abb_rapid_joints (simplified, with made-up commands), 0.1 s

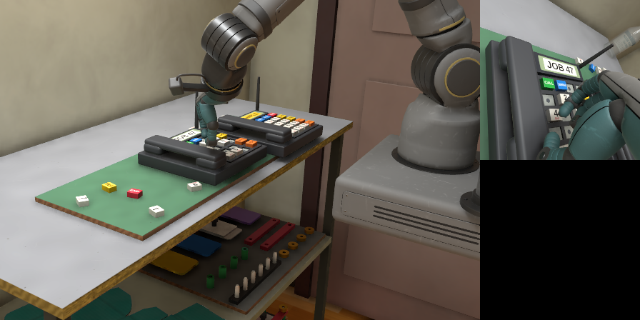R joints -37 24 16 107 -48 67 124, 388 240 775, -1 -1 -100, 69 -72 0, 12, tips 14 22 90, 14 57 92, 6 37 61. Torso joints 384. Base. Camera -121 992 1094, 47 -80 -36, -85 -52 4
MoveAbsJ [-37.3,23.6,16.3,106.5,-47.5,67.2,124.2], v10, fine, tool0;
g_MoveTo 12.2;
Set_thumb [13.8,22.0,90.4];
Set_index [14.2,56.8,91.8];
Set_middle [5.7,36.9,61.4];
Set_torso [384.4];
Set_base [0.0,0.0,0.0];

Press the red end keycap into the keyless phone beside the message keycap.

MoveAbsJ [-37.7,26.0,18.8,103.3,-55.9,55.9,109.3], v300, fine, tool0;
g_MoveTo 12.3;
Set_thumb [13.8,22.1,90.4];
Set_index [14.1,56.8,91.9];
Set_middle [4.7,36.8,62.3];
Set_base [0.1,-0.1,0.0];
